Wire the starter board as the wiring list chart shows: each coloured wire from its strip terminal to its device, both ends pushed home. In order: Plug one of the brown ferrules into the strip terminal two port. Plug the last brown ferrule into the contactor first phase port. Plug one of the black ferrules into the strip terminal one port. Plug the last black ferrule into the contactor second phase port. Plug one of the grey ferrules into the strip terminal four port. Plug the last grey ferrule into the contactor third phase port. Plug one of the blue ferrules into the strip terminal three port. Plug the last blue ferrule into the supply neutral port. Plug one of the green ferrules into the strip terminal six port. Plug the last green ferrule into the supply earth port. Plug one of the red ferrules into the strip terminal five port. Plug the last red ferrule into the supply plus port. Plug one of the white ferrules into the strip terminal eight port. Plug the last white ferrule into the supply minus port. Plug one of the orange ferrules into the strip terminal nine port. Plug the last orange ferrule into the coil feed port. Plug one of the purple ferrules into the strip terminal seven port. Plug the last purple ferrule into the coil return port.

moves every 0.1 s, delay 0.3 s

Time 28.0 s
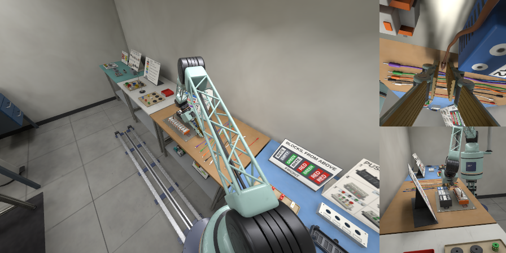C543 R530704442553568450568500573009e505555413 E480544

hold
R501494499
R501486499500500501500
R498476502501502507500
R494470508502505515500
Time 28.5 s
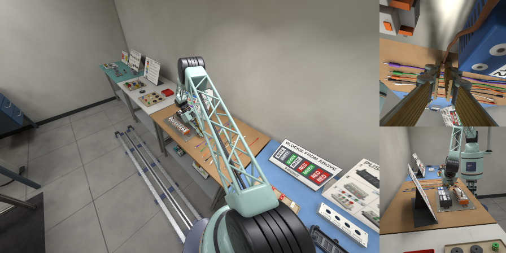C543 R530704442554568450568500573008e505555412 E480544

R486469518504509528500
R479471527507512538500
R475474532511513541500
R474477533514512540500
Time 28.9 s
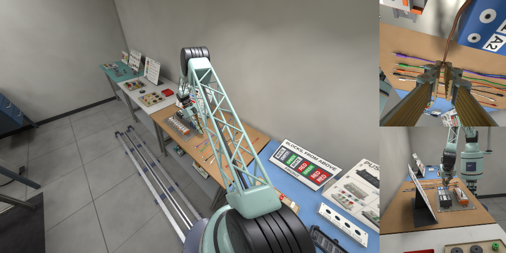C543 R526691447531581451571515569008e513539409 E480544

R474478534516511537500
R475477534518510533500
R475477535519510529500
R476477534521510524500
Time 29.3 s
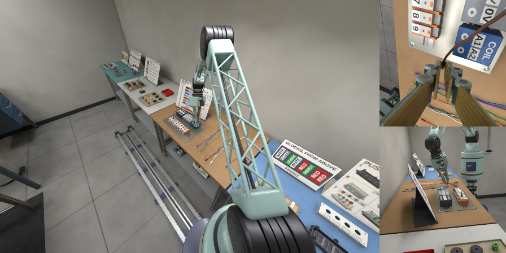C543 R514682460481592467567537565008e535523405 E480544

R476478534521510519500
R476477534522510515500
R476478533522509510500
R477478532521508506500
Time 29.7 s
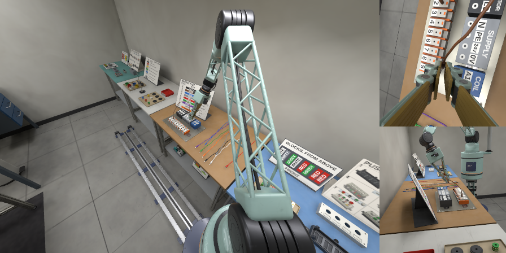C543 R504673474452587496563538568008e545512400 E480544

R478479532520508503500
R478480532519508499500
R477481531518507497500
R476488531516507495500
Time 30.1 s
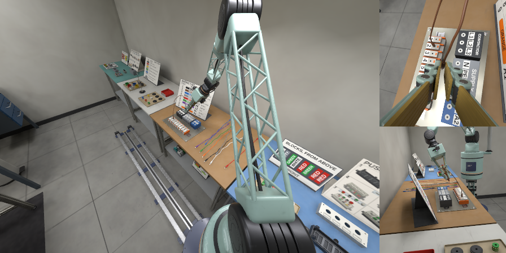C543 R494664488447581525568523569008e543504394 E480544

R475501533513506494500
R476522531510505495500
R479540527
R483546521
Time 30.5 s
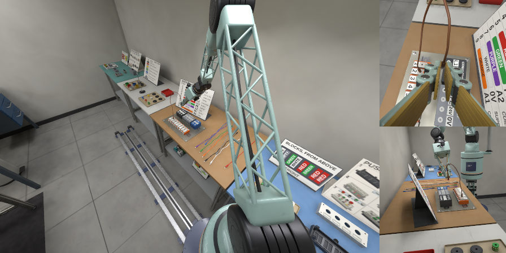C543 R484661501455578544574505567008e533501392 E480544

R487543515
R492530509
R497519504502501500500
R500509501
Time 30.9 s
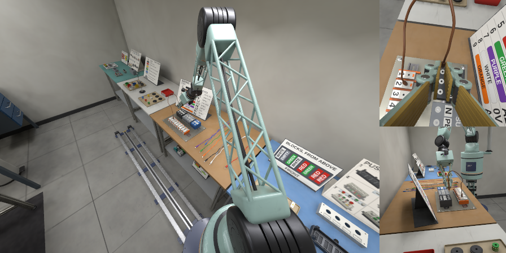C543 R478678508457577547575503566008e526516401 E480544

hold
hold
hold
hold
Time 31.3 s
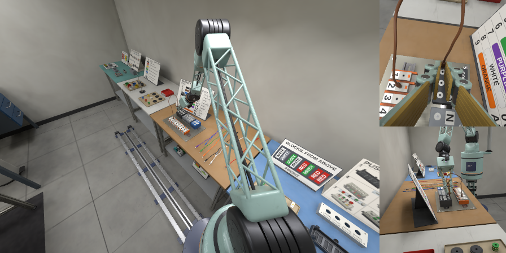C543 R478683509457576548576501565008e524521403 E480544

R500501500
R501502500502500498500
R501504500503500497500
R501505500
R501506500
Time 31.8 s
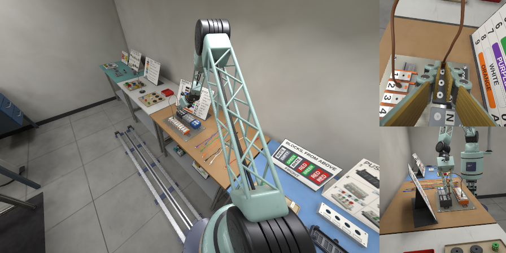C543 R478683509457576548576501565008e524521403 E480544

R501506500
R500505500
R500505500
R500507500
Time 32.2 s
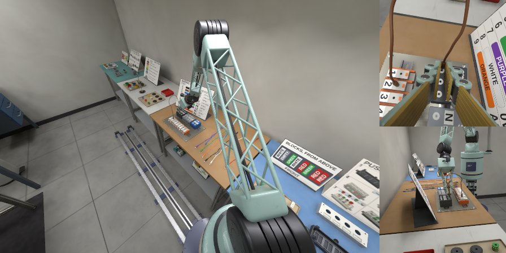C543 R478685509459576550576498565008e523522403 E480544

R500508500
R500509499500500499500
R500508499
R500510499
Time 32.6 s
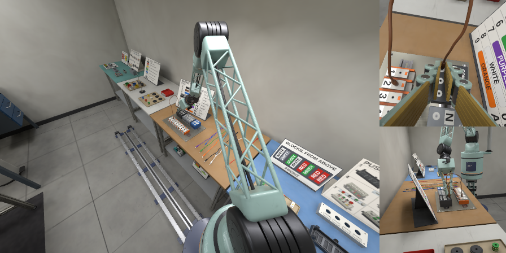C543 R478687509459576550576498565008e523523404 E480544

R500511499
R500512499
R500514499
R500511499
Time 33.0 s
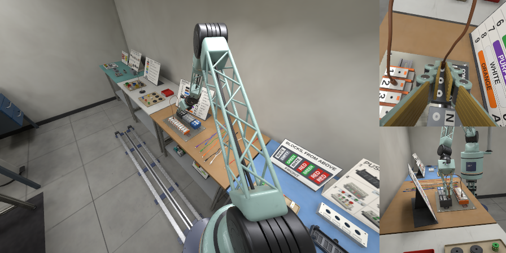C543 R478687509458575552576497565008e523524405 E480544

hold
R500511499
hold
hold
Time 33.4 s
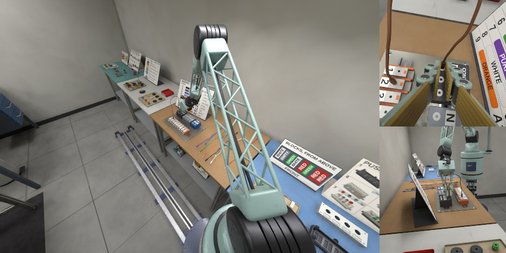C543 R478689509458574552576497565008e523525405 E480544

R500506500
R499501500497500498510
R499500500
hold
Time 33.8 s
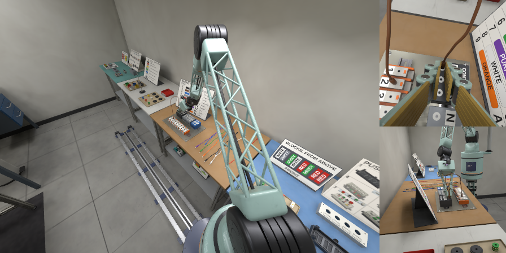C543 R478689509458574552576497565008e523525405 E480544

hold
R501499500
R503494497
R507487492
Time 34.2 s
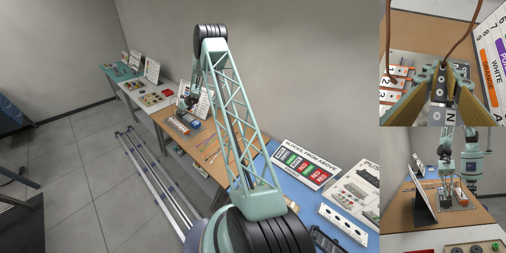C543 R478688509459576550576498565018e523524404 E480544

R513476485499501503500
R519469477496503506500
R527466468492506510500
R530469461487509514500
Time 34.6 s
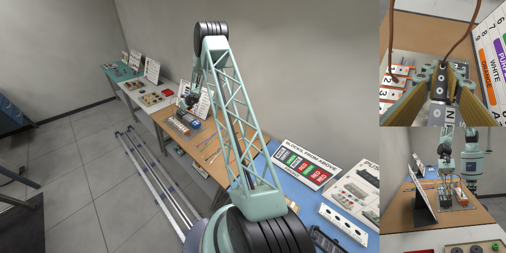C543 R481683506459576550576498565018e525518402 E480544

R533480455482510517500
R532492449478510518500
R531502444474510518500
R530508440471511518500
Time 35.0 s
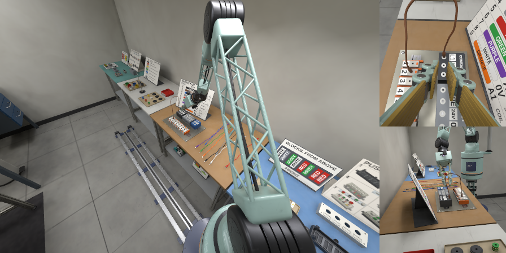C543 R491671493453575547582517555018e538504394 E480544

R531510439469511517500
R531510439468510515500
R531509438466509514500
R531509438464509512500
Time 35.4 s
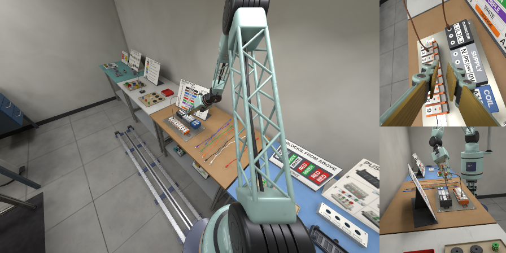C543 R506672466440575529580556522018e554502393 E480544

R532510438463508509500
R532510438462507507500
R532510439461506504500
R532510439460505502500
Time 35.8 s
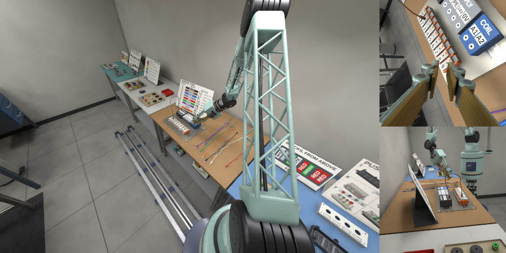C543 R517675444431572508570569485018e570506394 E480544

R531510438460504498500
R532510439460502495500
R530511441460500493500
R528515445463498491500
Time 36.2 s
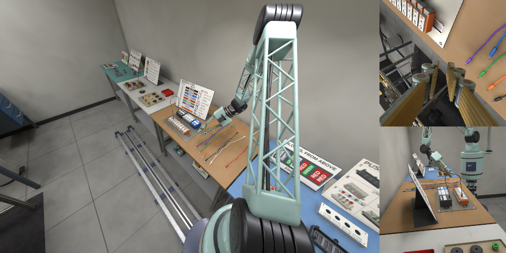C543 R531679415426563478561550439018e584514396 E480544

R520522457471497491500
R511528469480496493500
R504528483489496496500
R499522492
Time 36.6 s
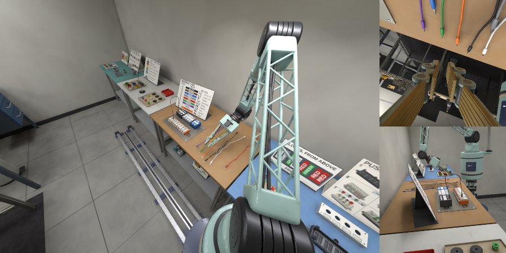C543 R542685393431553451562510422018e591528402 E480544

R499512497
hold
hold
hold
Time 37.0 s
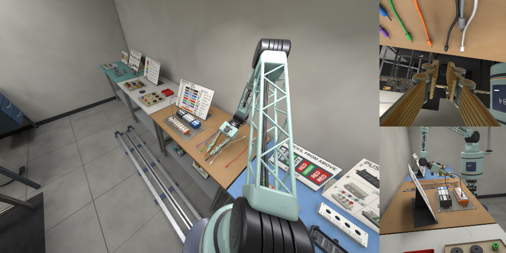C543 R543694388434549444565500424018e590539407 E480544

R496508497
R493515493500499499500
R490521490
R490522490500499500500
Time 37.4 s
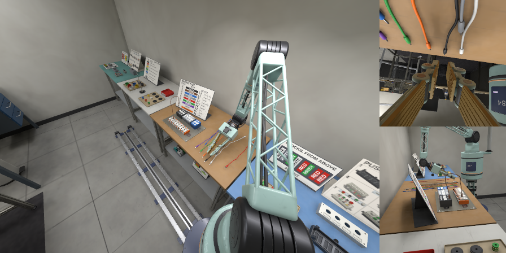C543 R542695388434550444565500424018e590539407 E480544

R493517492
R496510496
hold
hold
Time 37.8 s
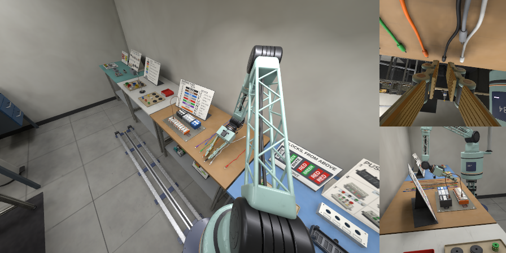C543 R539703385435549442566500425018e587546410 E480544

R500500500
R500500499500500500482
hold
R500500500
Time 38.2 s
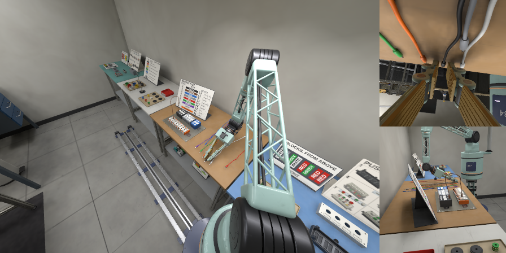C543 R538705384435550443566500425018e587547411 E480544

hold
hold
hold
hold
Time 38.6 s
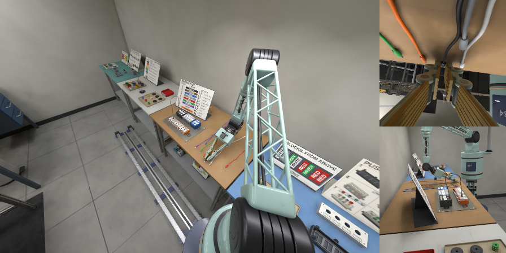C543 R538705384435550443566500425008e587547411 E480544

hold
R499493499
R497485499500499499500
R490475501501496497500
R482469504501493494500
R473469510502488490500
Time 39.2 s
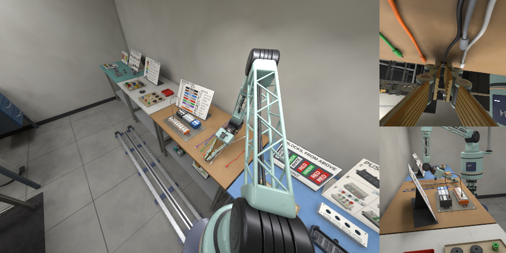C543 R538703384435550443566500425008e586544410 E480544

R467474515503485487500
R464478519504483485500
R462480520505484485500
R460480521507486485500
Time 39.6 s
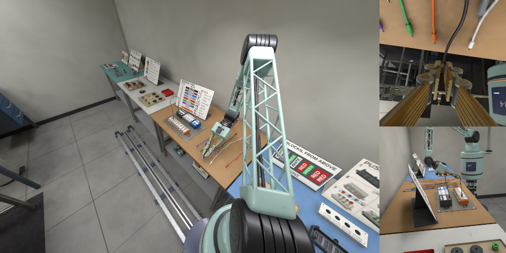C543 R528690388451560437576493435008e565526406 E480544

R459480522509487485500
R458479523511488485500
R456478523512488485500
R453477525514490485500
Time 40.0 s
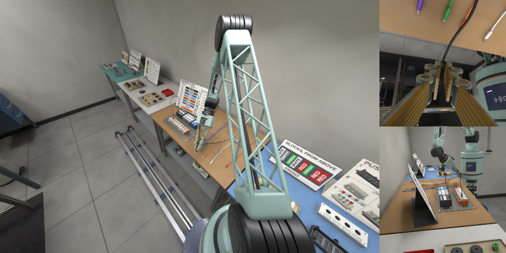C543 R514682395477572434584481450008e533513399 E480544

R451476526516491485500
R448475528518492487500
R446474530519493488500
R447475532521495489500
